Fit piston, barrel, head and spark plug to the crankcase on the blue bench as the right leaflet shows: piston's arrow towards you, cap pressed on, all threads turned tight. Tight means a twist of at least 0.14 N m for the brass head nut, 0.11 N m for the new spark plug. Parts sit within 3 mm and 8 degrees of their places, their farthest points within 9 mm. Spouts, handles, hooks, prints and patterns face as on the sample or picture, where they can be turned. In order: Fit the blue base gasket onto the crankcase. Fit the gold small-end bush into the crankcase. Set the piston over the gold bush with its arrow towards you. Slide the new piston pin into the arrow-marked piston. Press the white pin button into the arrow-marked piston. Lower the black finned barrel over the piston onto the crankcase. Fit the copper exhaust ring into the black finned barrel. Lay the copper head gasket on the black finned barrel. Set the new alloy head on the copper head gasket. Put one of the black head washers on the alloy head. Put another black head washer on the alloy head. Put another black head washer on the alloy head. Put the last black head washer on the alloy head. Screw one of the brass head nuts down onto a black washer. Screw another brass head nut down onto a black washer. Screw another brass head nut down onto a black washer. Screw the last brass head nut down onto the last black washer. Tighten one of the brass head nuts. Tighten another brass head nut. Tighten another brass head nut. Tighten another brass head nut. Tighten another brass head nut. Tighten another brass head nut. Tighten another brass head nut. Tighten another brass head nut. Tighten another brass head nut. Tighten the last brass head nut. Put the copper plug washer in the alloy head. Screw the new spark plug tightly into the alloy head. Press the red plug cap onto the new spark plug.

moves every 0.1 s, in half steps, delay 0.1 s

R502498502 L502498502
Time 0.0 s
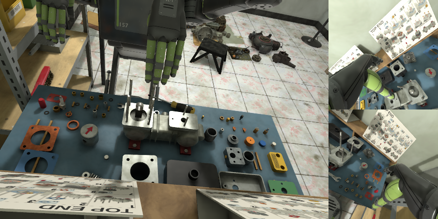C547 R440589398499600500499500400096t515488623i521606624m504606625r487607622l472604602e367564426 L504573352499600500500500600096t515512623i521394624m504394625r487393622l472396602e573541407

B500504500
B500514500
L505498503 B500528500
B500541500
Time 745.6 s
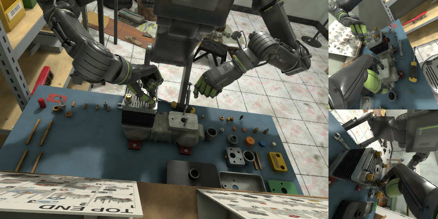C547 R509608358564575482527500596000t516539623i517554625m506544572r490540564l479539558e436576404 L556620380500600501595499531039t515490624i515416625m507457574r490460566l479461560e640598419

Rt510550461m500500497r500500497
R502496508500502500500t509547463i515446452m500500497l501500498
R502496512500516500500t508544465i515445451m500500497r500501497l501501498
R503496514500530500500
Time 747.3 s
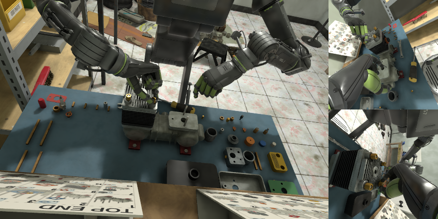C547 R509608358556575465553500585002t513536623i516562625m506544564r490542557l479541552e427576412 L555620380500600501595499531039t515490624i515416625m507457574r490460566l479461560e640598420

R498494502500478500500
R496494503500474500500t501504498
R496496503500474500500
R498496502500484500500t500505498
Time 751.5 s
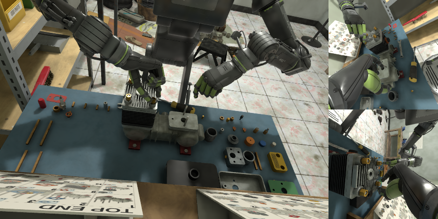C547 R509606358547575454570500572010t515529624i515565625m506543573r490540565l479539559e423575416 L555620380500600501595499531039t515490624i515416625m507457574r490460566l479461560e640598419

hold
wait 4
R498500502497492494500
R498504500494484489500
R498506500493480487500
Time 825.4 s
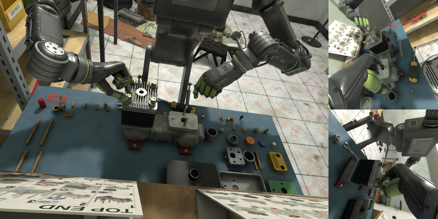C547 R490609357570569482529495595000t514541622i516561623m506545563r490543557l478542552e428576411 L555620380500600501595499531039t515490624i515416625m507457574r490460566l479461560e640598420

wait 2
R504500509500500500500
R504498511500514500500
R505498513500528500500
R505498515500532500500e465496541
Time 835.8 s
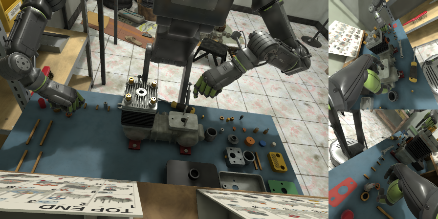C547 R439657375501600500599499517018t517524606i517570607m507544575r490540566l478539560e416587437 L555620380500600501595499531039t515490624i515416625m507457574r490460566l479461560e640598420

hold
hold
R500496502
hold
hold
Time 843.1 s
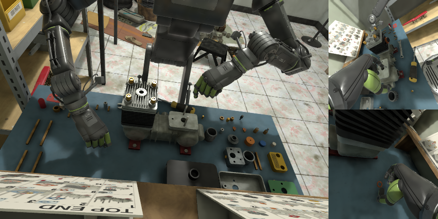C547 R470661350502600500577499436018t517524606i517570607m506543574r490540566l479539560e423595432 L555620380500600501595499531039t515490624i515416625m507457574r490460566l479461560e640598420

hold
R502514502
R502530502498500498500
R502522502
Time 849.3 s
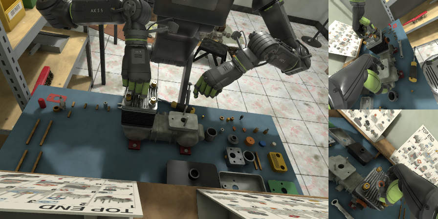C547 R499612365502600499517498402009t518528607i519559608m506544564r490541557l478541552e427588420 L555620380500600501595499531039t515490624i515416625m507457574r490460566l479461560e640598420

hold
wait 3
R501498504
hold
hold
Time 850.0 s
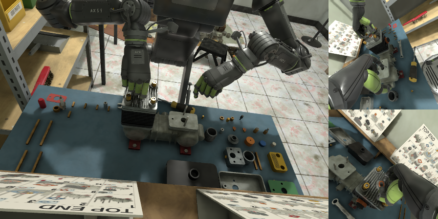C547 R499612365502600500517499402009t518528607i519559608m506544564r490541557l478541552e426588420 L555620380500600501595499531039t515490624i515416625m507457574r490460566l479461560e640598420

hold
Rt499501499i500497498
Rt501500500i500499500
Rt500498500i500502500
Rt500495500i500505500
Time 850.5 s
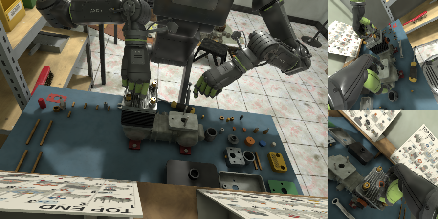C547 R499613365502600500517499401009t518528607i518559608m506544564r490541557l478541552e426588420 L555620380500600501595499531039t515490624i515416625m507457574r490460566l479461560e640598420

Rt499495500i499510500m500500502r500500502l500500502
Rt499500500m500499506r500498503l500500503
Rm500499507r500499506l500500503
Rm500500506l501497504
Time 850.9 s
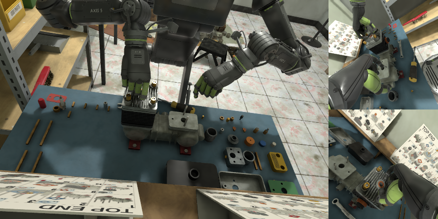C547 R499612365502600500517499401017t517524607i518568608m506543569r490540560l478541554e426588420 L555620380500600501595499531039t515490624i515416625m507457574r490460566l479461560e640598420

R500488502r500501503l501498503
R500470502m500500502r500500502l501499503
R500456502r500500502
R500454502m500500501
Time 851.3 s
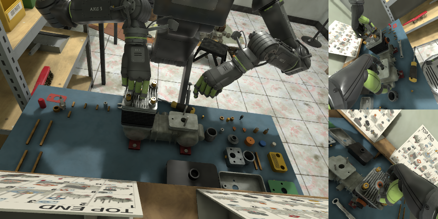C547 R499610365502600500517499401016t517525607i517569608m506543573r490540564l479539558e427587419 L555620380500600501595499531039t515490624i515416625m507457574r490460566l479461560e640598420

R502466502l500500501
R502484502
R500494502
hold
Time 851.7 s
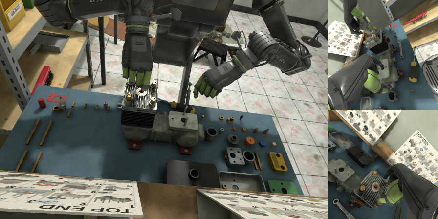C547 R499603366502600499517499402016t517525607i517569608m506543574r490540566l479539560e427584416 L556620380500600501595499531039t515490624i515416625m507457574r490460566l479461560e640598420

hold
Rt500500501i499501502
Rt501494508i498508510
Rt501481516i497522516
Rt501470515i499529512
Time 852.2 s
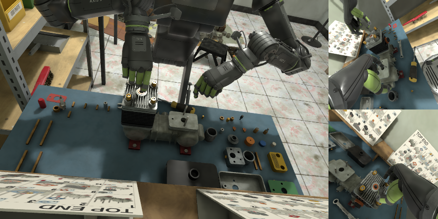C547 R499603366502600500517499402029t518517616i515580620m506543574r490540566l479539560e427584416 L555620380500600501595499531039t515490624i515416625m507457574r490460566l479461560e640598420

Rt498472507i500522504
Ri501513499
Rt498492499
hold
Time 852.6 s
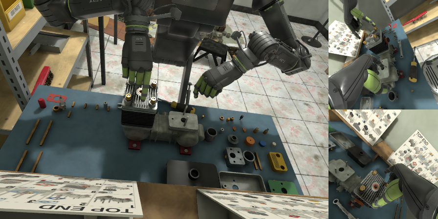C547 R499603366502600500517499402069t516490624i515604624m506543574r490540566l479539560e427584416 L555620380500600501595499531039t515490624i515416625m507457574r490460566l479461560e640598420

Ri500501500
hold
hold
hold
R501498514500490500500t500515502i500488502
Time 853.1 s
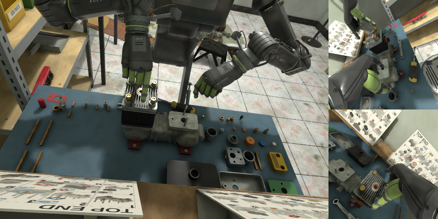C547 R499603366502600500517499402072t515488623i515606624m506543574r490540566l479539560e427584416 L555620380500600501595499531039t515490624i515416625m507457574r490460566l479461560e640598420

R497498525500476500500
R481498528500464500500t500512501i500487501
R463498528500456500500i500489500
R448498525500450500500i500489500
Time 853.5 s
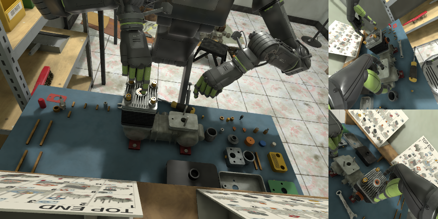C547 R495603371502600500541500409047t515504626i515589626m506543574r490540566l479539560e419581425 L556620380500600501595500531039t515490624i515416625m507457574r490460566l479461560e640598420

R441498520498448498500t500502498i500490500
R438498518498446498500t500508499i500489500
R438498518500446500500t500510500i500489500
R440500518500446500500t500511500i500488500
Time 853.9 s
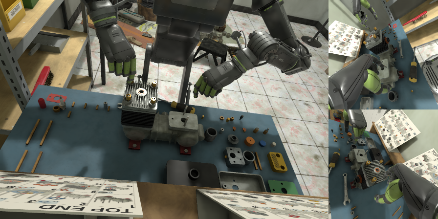C547 R483603374502600500571499429036t515509624i515576626m506543574r490540566l479539560e410573438 L555620381500600501595499531039t515490624i515416625m507457574r490460566l479461560e640598420

R442504517500446500500t500511500i500494500
R444510517500446502500t500510500i500495500
R446514517498444500500t500510500
R448518514498444500500t501513497i502484495m500500499r500500499l500500499
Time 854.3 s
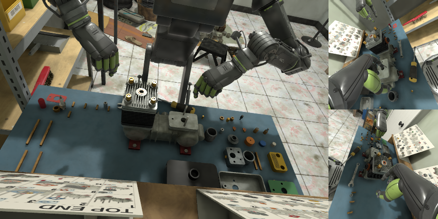C547 R470605377501600501593499463019t515522625i515567626m506543574r490540566l479539560e406568445 L555620380500600501595499531039t515490624i515416625m507457574r490460566l479461560e640598420

R448522514498446500500t500503500i500499500m500500501r500500501l501500500
R452526514500446500500t499500501i499504501r500500501
R453530511500446502500m500500501
R455536509498444502500
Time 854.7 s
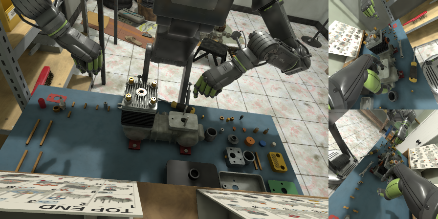C547 R457611380502600501600498508012t515527625i515565626m506543575r490540566l479539560e408571443 L555620380500600501595499531039t515490624i515416625m507457574r490460566l479461560e640598420

R455540509498446502500
R455542509500446502500
R457542509500446502500
R457542509498446502500
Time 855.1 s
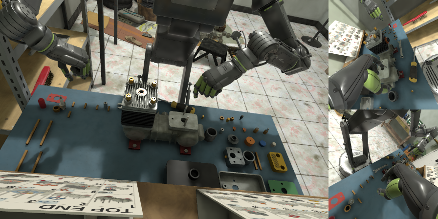C547 R448620381502600501590498543012t515527625i515566626m506543575r490540567l479539560e410575439 L555620380500600501595499531039t515490624i515416625m507457574r490460566l479461560e640598420

R457542509498446502500e513508473
R457542509498446500500e509498474
R457540509498448500500e507492474
R463536507498454502500e506492478
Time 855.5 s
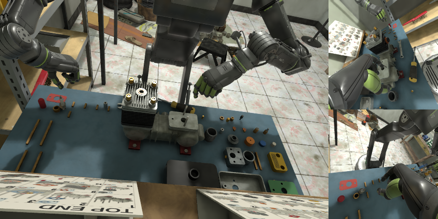C547 R437631382502600500562499578012t515527625i515566626m506543575r490540567l479539560e413577432 L555620380500600501595499531039t515490624i515416625m507457574r490460566l479461560e640598420

R469532506498460502500e505490483
R479536506500472500500e505496485
R487536505500482500500
R494524503
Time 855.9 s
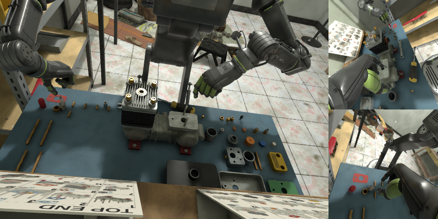C547 R431639383502600500543499590012t515527625i515566626m506543575r490540567l479539560e415576429 L555620380500600501595499531039t515490624i515416625m507457574r490460566l479461560e640598420

hold
R502498502
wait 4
R504496501
hold
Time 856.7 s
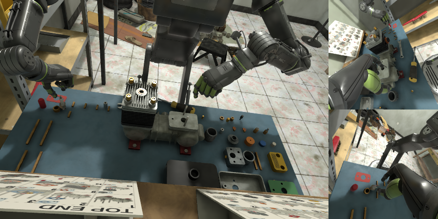C547 R431640383501600500543500591012t515527625i515566626m506543575r490540567l479539560e415576429 L555620380500600501595499531039t515490624i515416625m507457574r490460566l479461560e640598419

hold
hold
R502512502498498500500
R502526502
R502532502
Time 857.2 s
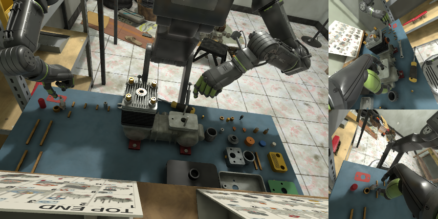C547 R431641382501600499542500591012t515527625i515566626m506543575r490540567l479539560e415577429 L555620380500600501595499531039t515490624i515416625m507457574r490460566l479461560e640598419

R500530502500500502500
R500530502
R502526502
R502514502
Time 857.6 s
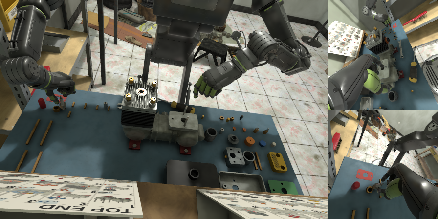C547 R431650382501600500542500591012t515527625i515566626m506543575r490540567l479539560e417580428 L555620380500600501595499531039t515490624i515416625m507457574r490460566l479461560e640598419

hold
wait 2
Rt500508500i500494500
hold
Rt500508499i501493499
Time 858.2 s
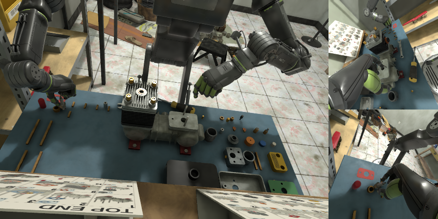C547 R431651382501600500542500591007t515531625i515563626m506543575r490540567l479539560e417581428 L555620380500600501595499531039t515490624i515416625m507457574r490460566l479461560e640598419

Rt500507499i501493499
Ri501495500
Rt501504499i501496499m500500499r500500499
Rt502510496i502490496m500500497r500500497l500500498
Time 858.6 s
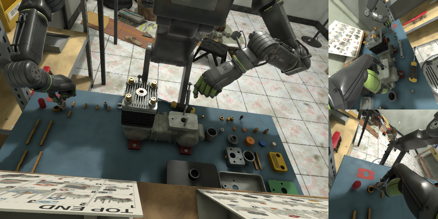C547 R431651382501600500542500591000t515536625i516559626m506543575r490540567l479539560e417581428 L555620380500600501595499531039t515490624i515416625m507457574r490460566l479461560e640598419

Rt502517493i502484493l500500497
R502494502m500500497r500500497
R502482502t502517494i503484494m500500497r500500497l501500497
R502468502m500500497r500500497
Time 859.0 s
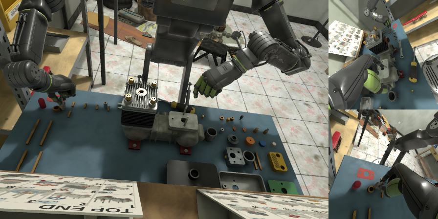C547 R432650382501600500542500591000t515537624i516558625m506544571r490540563l479539557e417580428 L555620380500600501595499531039t515490624i515416625m507457574r490460566l479461560e640598419

R502460502m500500497r500500497l501501498
R500464502m500500497r500500497l500500498
hold
Rm500500497r500501497l500500498
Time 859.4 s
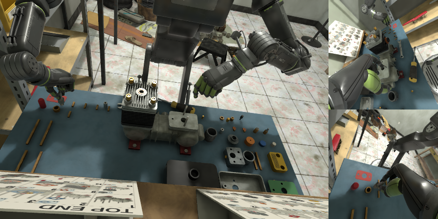C547 R431644382500600499542500591000t515537624i517558625m507544568r490540560l479540554e416578429 L555620380500600501595499531039t515490624i515416625m507457574r490460566l479461560e640598419

hold
Rm500500497l500501499
R507480496500502500500
R516448487502506500500m500501498r500501499l500501499
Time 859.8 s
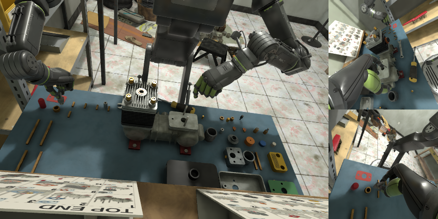C547 R431644382501600499542500591000t515537624i517558625m507544565r490541557l479540552e416578429 L555620380500600501595499531039t515490624i515416625m507457574r490460566l479461560e640598419

R528424478502508498500e500472482
R542414473500508498500e500456471
R556414475502510500500r499502499l500501500e504454469
R571422476502510500500e510460466
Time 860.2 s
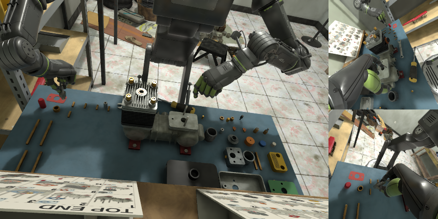C547 R438627377501600500547499588000t515537624i517558625m507545563r490542556l478541551e416570424 L555620380500600501595499531039t515490624i515416625m507457574r490460566l479461560e640598420

R579430478502510498500e514474467
R584434479502510498500e517472464
R584436479502510498500
R586436479502510498500
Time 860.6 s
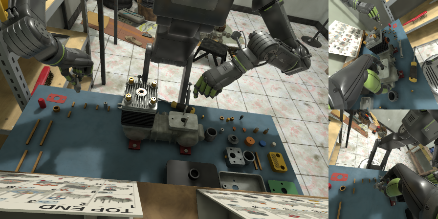C547 R453614373502600502553497585000t515537624i517558625m507545563r490543556l478542551e418565418 L555620380500600501595499531039t515490624i515416625m507457574r490460566l479461560e640598420

R586436481502510500500
R584434481500510500500
R586438481500510498500e536478456
R591446484502510498500
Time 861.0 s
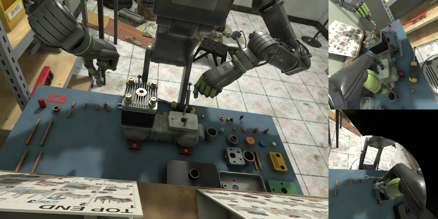C547 R474599369502600503559497580000t515537624i517558625m507545563r490543556l478542551e427560408 L555620380500600501595499531039t515490624i515416625m507457574r490460566l479461560e640598420

R595462487502510498500
R600480492502510498500
R587500497502508498500
R557524501500506498500e523510483
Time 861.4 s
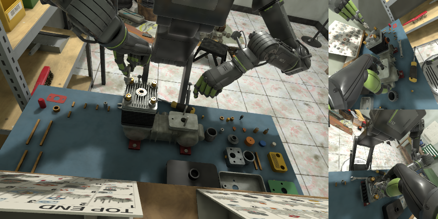C547 R495592366504600504565495576000t515538624i517558625m507545563r490543556l478542551e436560399 L555620380500600501595499531039t515490624i515416625m507457574r490460566l479461560e640598420

R529530502
R509516502
hold
hold
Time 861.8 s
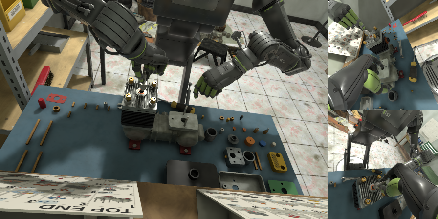C547 R501597366504600504566494575000t515538624i517558625m507545563r490543556l478542551e437561399 L556620380500600501595499531039t515490624i515416625m507457574r490460566l479461560e640598420

hold
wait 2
R499498504
hold
Rt503516494i502483493
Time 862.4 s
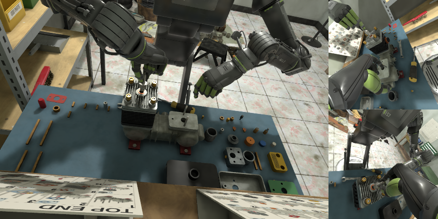C547 R500597366504600504566494575000t515538624i517558625m507545563r490543556l478542551e437561399 L556620380500600501595499531039t515490624i515416625m507457574r490460566l479461560e640598420

hold
hold
R500504502
R498512502502500500500t502513496i503486495
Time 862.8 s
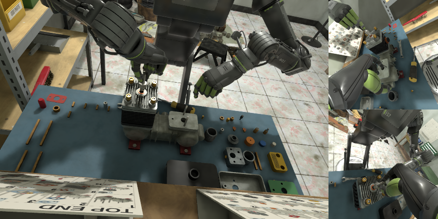C547 R500597366504600504566494575000t516537624i516557625m507545563r490543556l478542551e437561399 L556620380500600501595499531039t515490624i515416625m507457574r490460566l479461560e640598420

R498516502t501508498i502491497
R500514502t500506498i501493497
R500508502t500507498
R500502502m500500501
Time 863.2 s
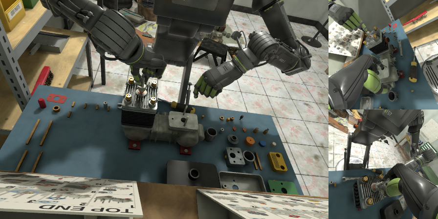C547 R500600366505600505566493574000t516536624i516558625m507545563r490543556l478542551e437563399 L555620380500600501595499531039t515490624i515416625m507457574r490460566l479461560e640598420

hold
Ri501492498r500500501
R500500502500506500500t501508498
R501498504500542500500i502491497
R499498504500578500500t501511496i502489496m500500499r500500499e437500553
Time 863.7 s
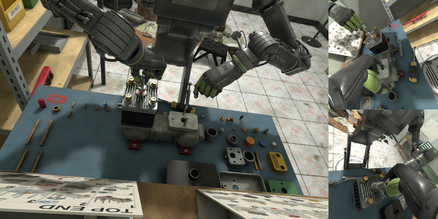C547 R500601366505600505568493573000t516537624i516558625m507545564r490543557l478542551e437563399 L556620380500600501595499531039t515490624i515416625m507457574r490460566l479461560e640598420

R497498505500596500500t501514496i502488496
R497498505500600500500t503515495i502486495
R497498505498600498500t505517494i502484494
R499500504498598498500t506518493i503482492
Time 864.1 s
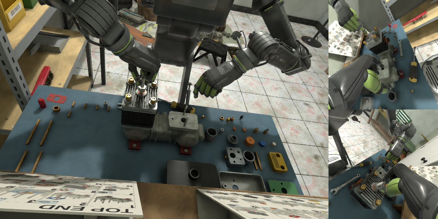C547 R500601367505600501599494516000t513537624i516557625m507545563r490543556l478542551e423563412 L555620380500600501595499531039t515490624i515416625m507457574r490460566l479461560e640598420

R499498504500590498500t506518493i503481492e467480547
R499498504500584498500
R501500506500580500500
R501500506500578500500
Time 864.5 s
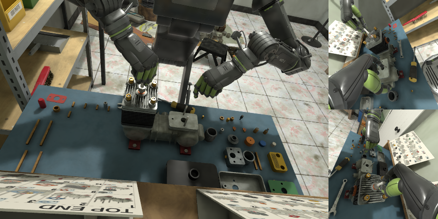C547 R500601367505600497582494444000t513538624i516557625m507545563r490543556l478542551e414559423 L555620380500600501595499531039t515490624i515416625m507457574r490460566l479461560e640598420

R501500506500580500500
R501500506500586500500
R503498506500594502500
R503498506498598502500
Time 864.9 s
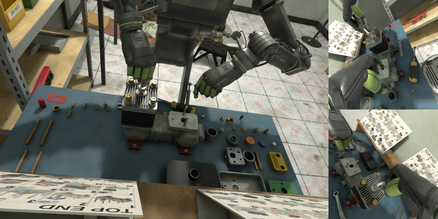C547 R500601367503600494533494406000t513538624i516558625m507545563r490543556l478542551e419561416 L555620380500600501595499531039t515490624i515416625m507457574r490460566l479461560e640598420

R503498506498594500500
R503498506498562500500
R501498504500524502500t507518493
R501498504
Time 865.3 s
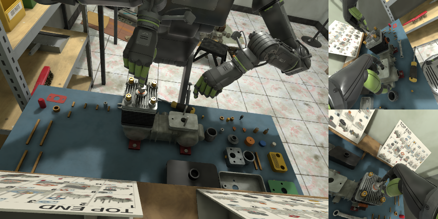C547 R500601367499600493479493402000t513538624i516558625m507545563r490543556l478542551e429564406 L555620380500600501595499531039t515490624i515416625m507457574r490460566l479461560e640598420

R501498504500500502500
Rt505514495i503485494
Rt502506498i501494498
R503498504500496500500t500499500i500501500
